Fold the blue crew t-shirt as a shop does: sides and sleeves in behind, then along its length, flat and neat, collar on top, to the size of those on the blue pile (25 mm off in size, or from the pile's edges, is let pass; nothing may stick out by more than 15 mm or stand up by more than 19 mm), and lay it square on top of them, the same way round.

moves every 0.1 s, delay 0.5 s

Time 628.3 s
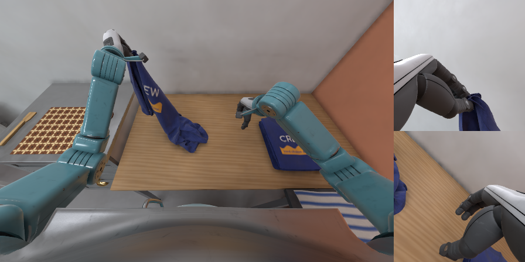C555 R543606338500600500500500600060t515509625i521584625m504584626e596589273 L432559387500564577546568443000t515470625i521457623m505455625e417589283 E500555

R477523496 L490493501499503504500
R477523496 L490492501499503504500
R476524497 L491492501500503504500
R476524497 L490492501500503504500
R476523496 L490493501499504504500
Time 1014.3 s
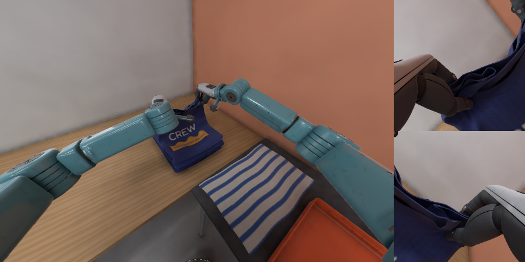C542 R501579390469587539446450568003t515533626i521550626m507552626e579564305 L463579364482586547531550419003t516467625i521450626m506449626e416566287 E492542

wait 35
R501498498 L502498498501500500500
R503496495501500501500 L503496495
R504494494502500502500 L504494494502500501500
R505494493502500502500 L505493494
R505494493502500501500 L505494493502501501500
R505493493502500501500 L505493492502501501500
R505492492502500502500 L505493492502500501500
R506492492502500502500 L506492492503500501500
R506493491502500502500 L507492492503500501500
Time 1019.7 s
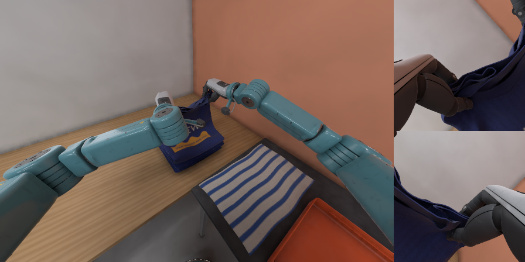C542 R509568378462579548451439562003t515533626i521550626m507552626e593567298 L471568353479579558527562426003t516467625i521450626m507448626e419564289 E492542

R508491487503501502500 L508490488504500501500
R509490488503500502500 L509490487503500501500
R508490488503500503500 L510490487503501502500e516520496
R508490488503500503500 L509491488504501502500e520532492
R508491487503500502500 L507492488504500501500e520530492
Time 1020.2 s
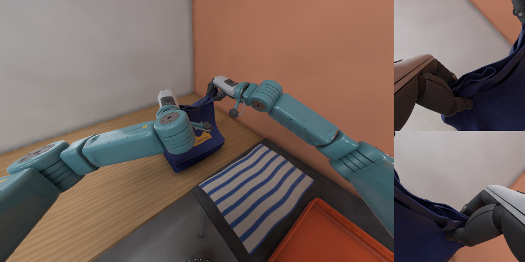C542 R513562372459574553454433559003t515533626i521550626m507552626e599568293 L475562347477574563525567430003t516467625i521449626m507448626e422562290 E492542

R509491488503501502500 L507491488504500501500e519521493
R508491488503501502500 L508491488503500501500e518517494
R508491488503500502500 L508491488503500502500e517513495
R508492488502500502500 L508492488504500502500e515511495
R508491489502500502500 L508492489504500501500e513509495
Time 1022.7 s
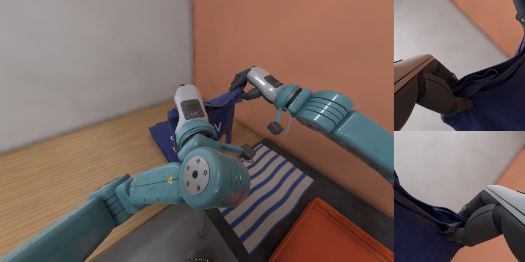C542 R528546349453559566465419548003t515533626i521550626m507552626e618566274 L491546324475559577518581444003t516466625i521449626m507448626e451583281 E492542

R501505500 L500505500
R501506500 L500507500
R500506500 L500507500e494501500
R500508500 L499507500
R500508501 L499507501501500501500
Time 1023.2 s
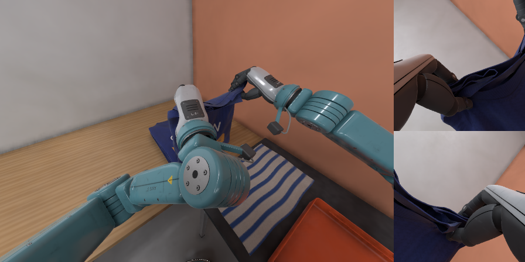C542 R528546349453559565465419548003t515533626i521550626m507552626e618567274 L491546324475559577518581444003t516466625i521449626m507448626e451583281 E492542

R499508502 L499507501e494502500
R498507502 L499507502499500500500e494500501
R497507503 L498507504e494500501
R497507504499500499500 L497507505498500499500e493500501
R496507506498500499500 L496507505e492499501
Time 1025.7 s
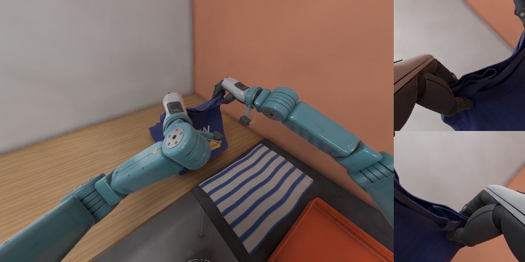C542 R517562367457572555456430556003t515533626i521550626m507552626e605569288 L479562342476572565524570433003t516467625i521449626m507448626e436584282 E492542

R493507509497499499500 L494507510498500499500e495499500
R494506510498500498500 L494507509497500499500e495498501
R494507509498500498500 L493506509497499499500e494496502
R494507509498500498500 L493506509497499499500e494497501
R494506509498500498500 L494507509498500499500
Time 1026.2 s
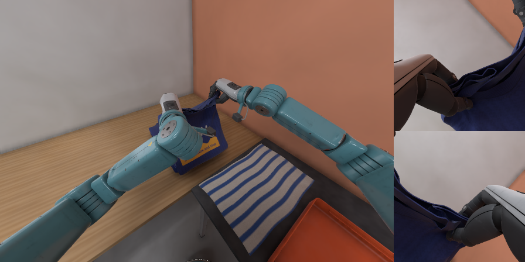C542 R513566372459575552453434559003t515533626i521550626m507552626e601568292 L476565347477575562526566430003t516467625i521449626m507448626e433584281 E492542

R494507509498500498500 L494507509498500499500
R494507508498500498500 L494507508497500499500
R495506508498500499500 L495506508497500499500
R495506508498500499500 L495506508498500499500
R495506508498500498500 L495506507498500499500
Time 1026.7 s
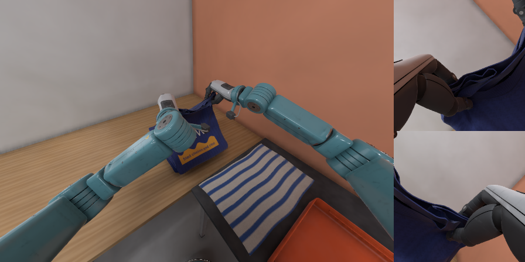C542 R510569377462579549451438561003t515533626i521550626m507552626e596567296 L472569352478578558527562427003t516467625i521449626m507448626e430583281 E492542

R495506507498500498500 L495507507497500499500
R495506506498500498500 L495506507497500499500
R496506506498500498500 L496506506498500499500
R496506506498500498500 L496506506498500499500
R496505506498500499500 L496505506498500499500
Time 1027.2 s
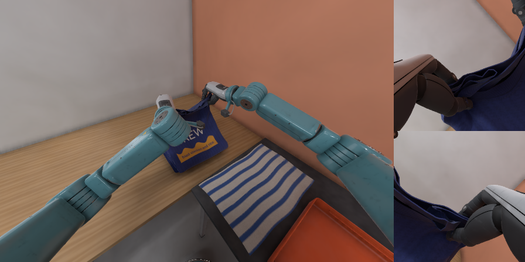C542 R507573381464581545449442563003t515533626i521550626m507552626e591566299 L470573356479581554529558424003t516467625i521450626m507448626e429584281 E492542

R496505506498500499500 L496504506498500499500
R497505506498500499500 L497504505498500499500
R497505505498500499500 L497504505498500499500
R497504504499500499500 L497504504
R497504504499500498500 L497504504499500499500
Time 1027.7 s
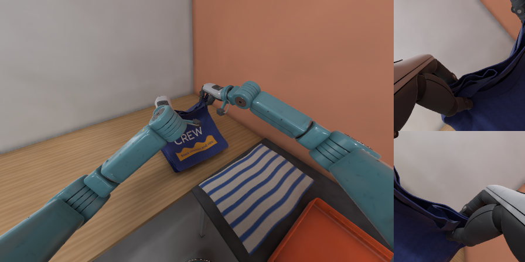C542 R505576384466584542447446566003t515533626i521550626m507551626e587565301 L467576359481584551530554421003t516467625i521450626m507448626e429584281 E492542

R497503504 L497504504498500499500
hold
hold
R500500500
hold
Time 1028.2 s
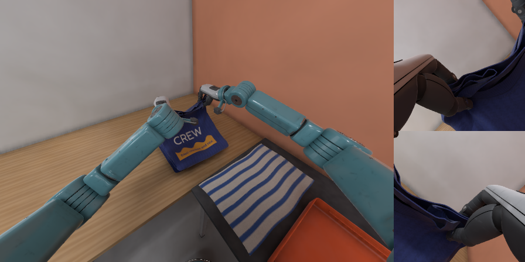C542 R503579387468586540446449567003t515533626i521550626m507551626e584564303 L466579362482586548531551420003t516467625i521450626m507448626e428584281 E492542

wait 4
R499502501499500499500 L499502502
R498503503498500499500 L498504503499500500500
R497505504498500499500 L497505504498500499500
R496506505498500498500 L496505505497500499500
R496506506498500498500 L496507506497500499500
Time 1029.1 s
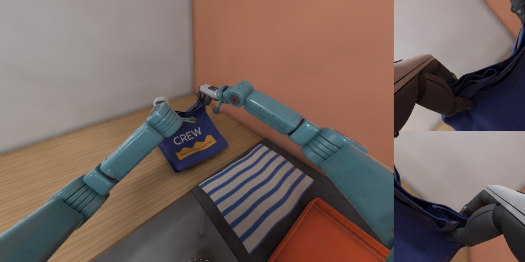C542 R503580387469586540446449567003t515533626i521550626m507551626e583564303 L465579362482586547531550419003t516467625i521450626m507448626e429584281 E492542

R496506506498500498500 L496507506497500499500
R495507506497500498500 L496507506497500499500
R495507506497500498500 L496507506498500499500
R496506506498500498500 L496507506498500499500
R497506506498500498500 L496506505497500499500
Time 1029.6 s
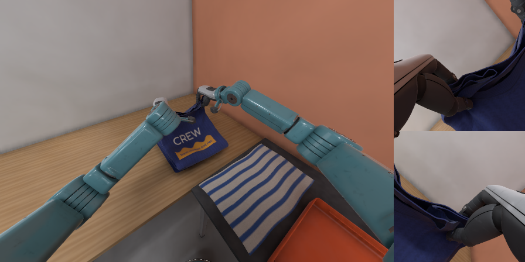C542 R502582390471588536445453569003t515533626i521550626m507551626e579563305 L464582364483588544532547417003t516467625i521450626m507449626e428583281 E492542

R497505505 L497504505e497496502
R497504504499500499500 L498504504499500499500
R498502502499500499500 L498503502499500500500
hold
hold
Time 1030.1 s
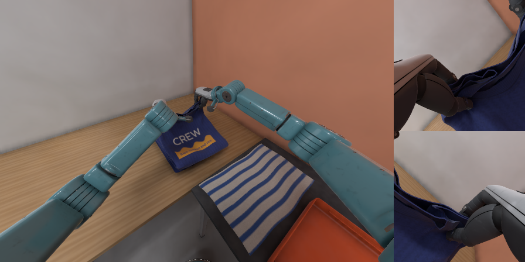C542 R499586393474591532443458571003t515533626i521550626m507551626e574562307 L462586367485591539532542415003t516467625i521450626m506449626e428583281 E492542

hold
hold
R502501499 L501500499 B501500500
R504501498 L503500498 B502501501
R505500497 L506500497500501500500 B504502502
R506499495 L507500496 B505503503
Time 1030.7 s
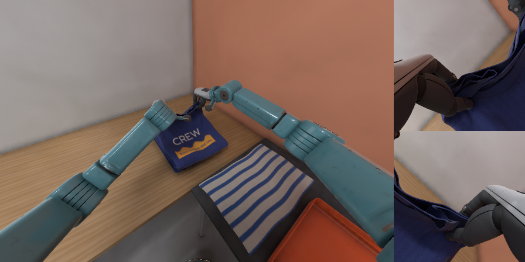C542 R499587394475592531443460571003t515533626i521550626m507551625e572561307 L461587368485591538532541415003t516467625i521450626m506449626e428582282 E492542

R509500493499501500500 L508500495 B507504504
R512500492 L511500493500501500500 B508504505
R513500491500501500500 L512500492 B509505505
R515501490500501500500 L513500491499501500500 B511505505
R516500488500501500500e521500493 L515499490499502499500 B512506506
R517500488500501500500 L516500490 B512506507
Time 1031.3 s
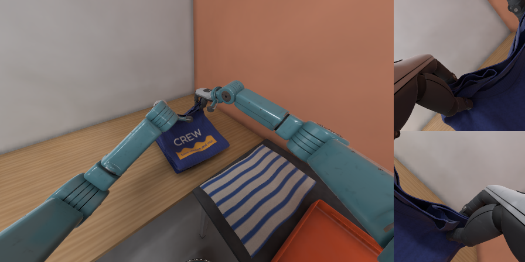C542 R501587392475592531443460571003t515533626i521550626m507551625e575562307 L464587367485591538532541415003t516467625i521450626m506449626e429583282 E492542

R517500487500501500500 L516500489500502500500 B513507507
R518500486499502500500 L517500488 B514507507
R519500486 L518501488500501500500 B514507508
R519500485500501500500 L518501488500502500500 B514507508
R519500485500502500500 L518499487 B514507508
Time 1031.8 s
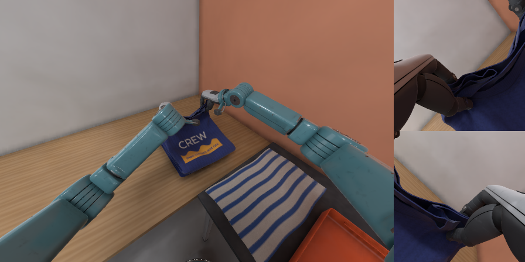C542 R509587386475591532444460573003t515533626i521550626m507551625e585564303 L471587362487591538530541414003t516467625i521450626m506449626e432584281 E492542

R519500485 L518499487499502500500 B514507508
R518500486 L517500488 B514507507
R517500486500501500500 L516500489500501500500e507500500 B513507507
R516500487500502500500 L515500489500501500500 B512507507
R515500487 L514500489500502500500 B512506506
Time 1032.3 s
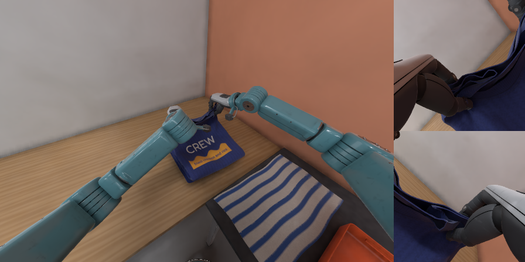C542 R519587379476591533447459574003t515533626i521550626m507551625e596565297 L480587356487591539527541413003t516467625i521450626m506449626e437586280 E492542

R514500489499501500500 L513500490 B511505506
R513500490499501500500 L512500491 B510505505
R511500491 L510500492500501500500 B508505504
R509500492500501499500 L508500493 B507504504
R507500494 L507500495 B505502503
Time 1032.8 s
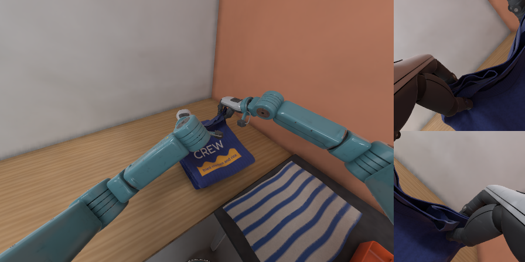C542 R528587371477591534449459576003t515533626i521550626m507551625e606564290 L488587350488591539525541412003t516467625i521450626m506449626e441587280 E492542

R505500496 L505500497 B504502502
R503500497 L503500498
hold
L500499499
R501500500
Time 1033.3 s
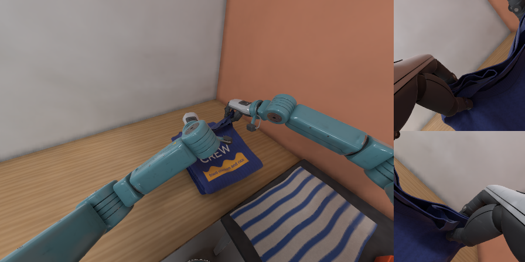C542 R534587366478592534450460577003t515533626i521550626m507551625e612563285 L494587345489591540523541412003t516467625i521450626m506449626e445587279 E492542

hold
hold
hold
hold
R499502502499500500500 L499502502499500500500
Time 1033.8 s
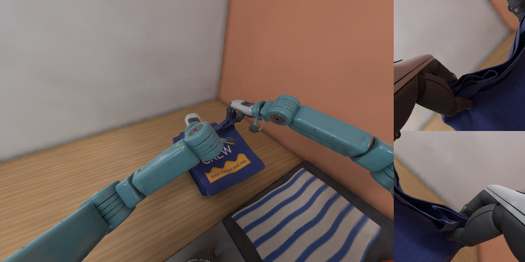C542 R535587365478592533450460577003t515533626i521550626m507551625e612563284 L495587344489591540523541412003t516467625i521450626m506449626e446587279 E492542

R498503503498500499500 L498504503498500500500e495496503
R497505504 L498505504498500499500e493494505
R497505504498501498500 L497505505498500499500e493495505
R497506505498501498500 L497505505497501499500e494495504
R497505506498501498500 L497505505496501499500e494495504
R497506506497500498500 L497506506496500499500e494495504
R497507506497500498500 L496507507496500499500e494495504
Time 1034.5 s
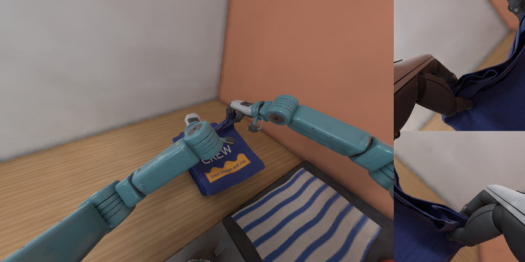C542 R534588366479592532450462577003t515533626i521550626m507551625e611563285 L495588345489592538523540411003t516467625i521450626m506449626e444586280 E492542

R497507507497501498500 L496508507496501499500e494495504
R496507507497501498500 L496508507496501499500e494495503
R496508508496501498500 L496508508496500499500e494494503
R496508508496501498500 L496507508496500498500e495494504
R495508507497501498500 L496508507496500498500e496497502
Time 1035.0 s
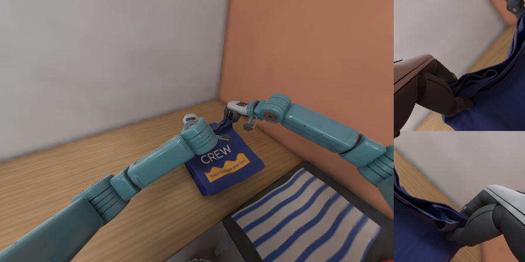C542 R533591369482594528449467580003t515533626i521550625m507551625e607564289 L493591348491594533524534409003t516467625i521450626m506449626e441583282 E492542

R495508507497500498500 L496508508496501499500
R496508508497501497500 L496508508496501499500
R496509508496501497500 L496509507496501499500
R496509507496501498500 L496509507496500499500
R497508506497501498500 L496509506496500499500
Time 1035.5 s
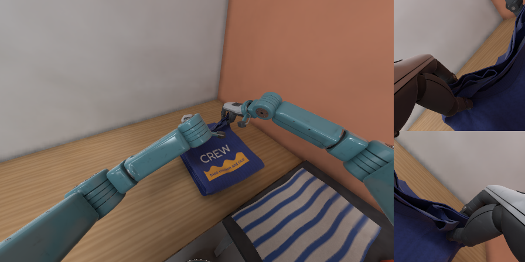C542 R531596373486596522450474582002t515533626i521550625m507551625e602565293 L491596352494596526524527407003t516467625i521450626m506449626e439581284 E492542

R497508506497501498500 L497508506496501499500
R497508506497501498500 L497508505496501499500
R497508505496501498500 L498508505496501499500e499496502
R498508504497501498500 L498507505497500499500e497494504
R498507504498501498500 L497506505497500499500e497494504
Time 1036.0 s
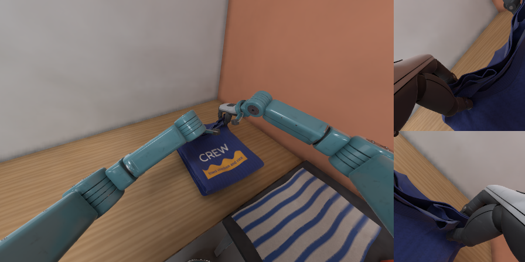C542 R529600376490598516450481585002t515533626i521550625m507551625e596565297 L489600355495598519523519405003t516467625i521450626m506449626e439580284 E492542

R498506504498501499500 L497506504497500499500e497495503
R498505504498501499500 L498505504498501499500e498496502
R498505503498501499500 L498505503498501500500
R499503502
L500501501
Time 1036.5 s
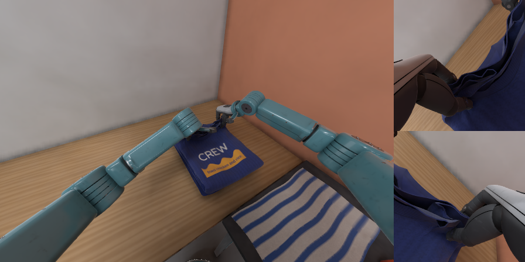C542 R528605379494599511451488586002t515533626i521550625m507551625e591565300 L488605358497599512523512403003t516467625i521450626m506449626e438578285 E492542

hold
hold
hold
hold
hold
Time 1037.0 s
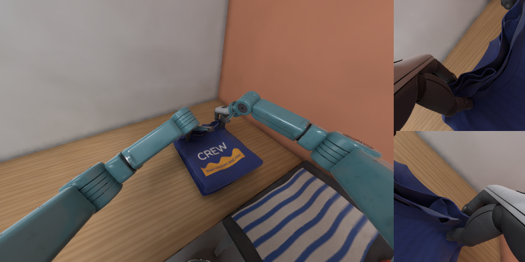C542 R527607380495600508452491587003t515533626i521550625m507551625e588565301 L487607359498600509522509403003t516467625i521450626m506449626e438577286 E492542

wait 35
R500500501 L499500501
R499500502499500499500
R498500503 L498500502499499500500
R498500503499499500500 L498500503
R499500503 L498500503
R499500503 L498500503500500499500
R498501504500500499500 L498501504499499499500
R497501504499499499500 L498501504
R498501504499499499500 L499501504
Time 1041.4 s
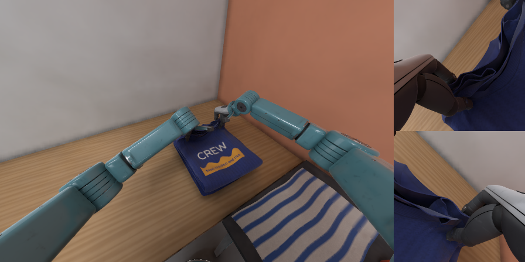C542 R527607381496600507452492587003t515533626i521550625m507551625e587565302 L487607360498600508523508403003t516467625i521450626m506449626e438577286 E492542

R499501503 L498501503e498495503
R498502503499499499500 L498502502499499500500e497493504
R498503503 L498503502498499499500e498493503
R499504502498500499500 L499504502498499499500e500496502
R500504501498500499500 L499503502
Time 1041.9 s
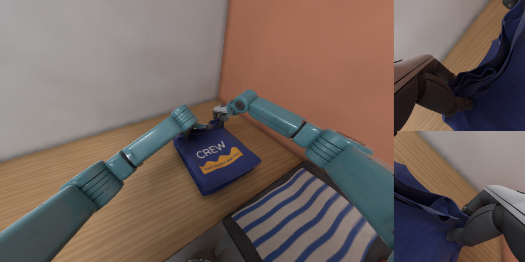C542 R526607383496600506450493587003t515533626i521550625m507551625e584564303 L486607362499600507524507403003t516467625i521450626m506449626e438576286 E492542

R499504501 L499504502498500500500
R499503502499499499500 L499504502
R499503502 L499504502
R499503502499500499500 L500504501499499499500e499497502
R500503501 L500503501e498495503
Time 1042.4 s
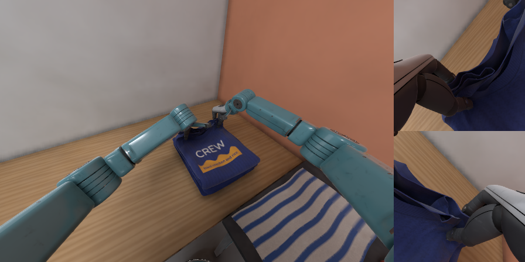C542 R525609384498600504450496586003t515533626i521550625m507551625e582564304 L485609363499600505525505403003t516467625i521450626m506449626e438574288 E492542

R500503501499499500500 L499503501499500500500e498495502
R500502501 L499502501499500500500e499496501
hold
hold
hold
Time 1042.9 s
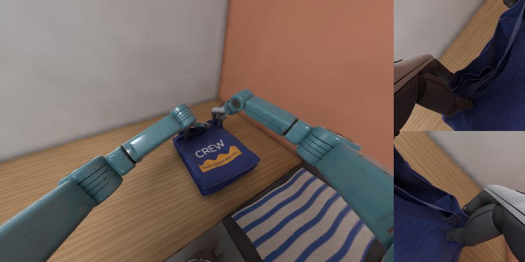C542 R525610385499600502449498586003t515533626i521550625m507551625e580564305 L485610364500600502526502403003t516467625i521450626m506449626e438572288 E492542

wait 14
R500500500t504536484i498482491m498491495 L500500500t503466485i497520490m498509494
R500499500t501510496i500506500m497510500 Lt500492497i500496500m498489500
R500499501t500480500i500531501m497532501 L500499501t499521500i500469501m498470500
Rt500469500i500537500m498534500 Lt499531500i500464500m500467500
R499499502t500467499i499530498m499526499 L500499502t499532499i499469498m500476499
R498499502t500484498i500514498 L499499502t500515499i499486498m500488499
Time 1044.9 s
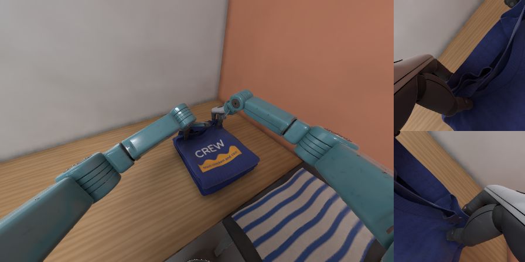C542 R525611385499600501448498586003t515533626i521550626m507551625e579564305 L485611364500600502526501403003t516467625i521450626m506448626e438571289 E492542

R498499503t500496499i500504499m500504499 L498499503t500504499
R499500503 L498500503
R499500503i500499500 L499500503t500499500
R498500503 L499500503
R498500503 L499500503
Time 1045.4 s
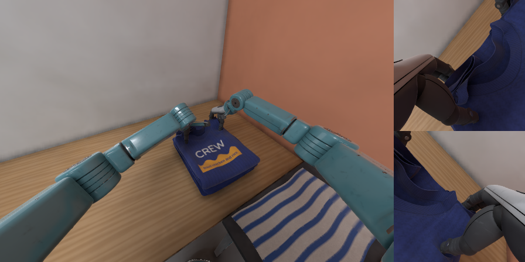C542 R524610385499600501448499586067t516505625i521588626m504588626e578564305 L484610364500600501526501403067t515495625i521412626m504413626e438571289 E492542

R498501503 L498500503
R499500503 L499500503
R499500503 L499500503e499495502
R498500503 L499500503e497493503
R498500503 L497500503e497494502
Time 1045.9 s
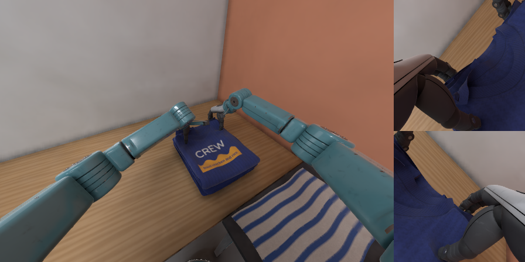C542 R523610387499600501448499586070t515504624i521589625m504590625e576563306 L484610366500600501526501403070t515496624i521410625m504411626e438570289 E492542

R499500503 L498500503e499496501
R499500503 L498500503
R499500503 L499500503
R498500503 L499500503
R498500503 L499500503
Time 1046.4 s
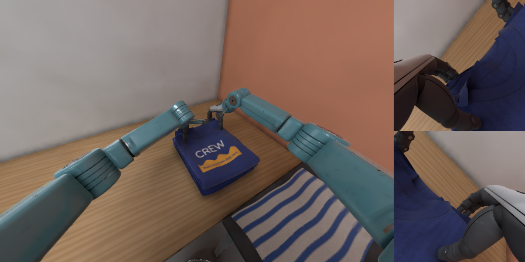C542 R523610388499600501448499586070t515504625i521589625m504590625e574563307 L483610367500600501526501403070t515496624i521410625m504411626e438568290 E492542

R498500503 L498500503
R498500503 L498500503
hold
R499500501 L499500501e499496502
hold
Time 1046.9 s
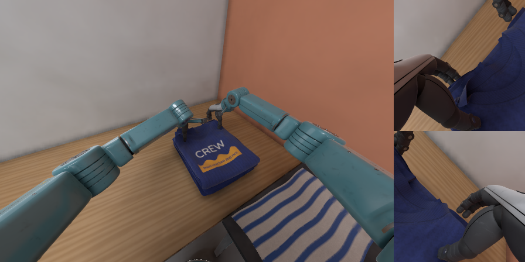C542 R522610390499600501448499586070t515504625i521589625m504590625e571562307 L482610369500600501526501403070t515496624i521410625m504411626e438567290 E492542

hold
hold
hold
R500501500 L500501500
R500502500
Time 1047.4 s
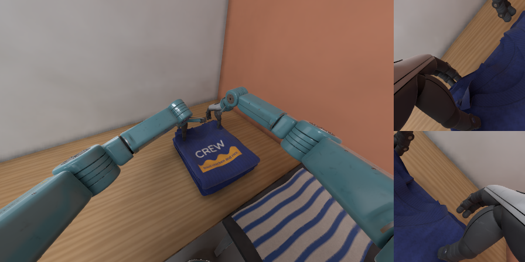C542 R521610391499600501448499586070t515504625i521589625m504590625e570562308 L481610370500600501526501403070t515496624i521410625m504411626e438566291 E492542

R500503500 L500502500
L501502500
R500501500
R500501500
L500500500
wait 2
